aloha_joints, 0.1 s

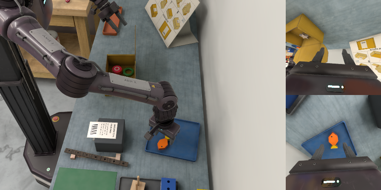R joints 70 47 -100 57 -56 6 53, 555 -385 67, 8 9 -99, -75 66 0, 63. L joints 71 86 -123 125 4 -15 65, 407 231 158, 60 -40 -70, 56 83 0, 60. Torso joints 880. Base. Camera 405 -955 1020, 7 64 -77, 100 -8 2
[1.243, 1.500, -2.154, 2.189, 0.065, -0.269, 1.133, 0.54, 1.229, 0.816, -1.752, 0.991, -0.984, 0.102, 0.927, 0.57, 0.880, 0.000, 0.000, 0.000]

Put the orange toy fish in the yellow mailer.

[1.244, 1.500, -2.154, 2.188, 0.064, -0.269, 1.134, 0.54, 1.209, 0.795, -1.756, 0.959, -0.965, 0.110, 0.912, 0.45, 0.880, 0.000, 0.000, 0.000]
